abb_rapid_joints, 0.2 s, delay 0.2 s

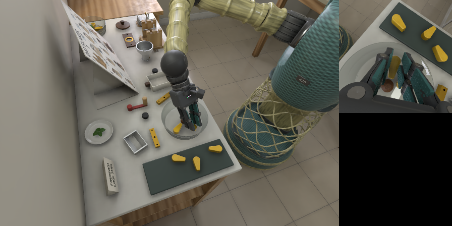R joints 109 49 74 97 127 64 -49, 783 -144 899, 1 55 -83, 100 -3 0, 21. Torso joints 448. Base. Camera 1090 70 1483, -38 -43 -82, -78 63 3
MoveAbsJ [109.1,49.1,74.3,97.1,126.8,63.5,-48.9], vmax, fine, tool0;
g_MoveTo 21.2;
Set_torso [448.0];
Set_base [0.0,0.0,0.0];

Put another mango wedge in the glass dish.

MoveAbsJ [107.7,49.0,73.7,97.7,125.8,61.5,-49.2], vmax, fine, tool0;
g_MoveTo 19.6;
Set_base [-0.1,0.0,0.0];
